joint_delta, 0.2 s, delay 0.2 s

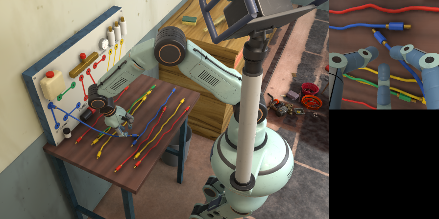R joints -24 39 91 -16 64 -22, 439 149 915, -21 -31 -93, 52 77 -38, 19, tips 0 -18 147, 16 8 147, -15 9 147. Torso joints 289. Base. Camera -132 911 1948, 32 -64 -70, -89 -45 1

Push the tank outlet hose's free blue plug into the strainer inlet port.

R511516524491470517501t500500500i500500500m499500499 B500500500
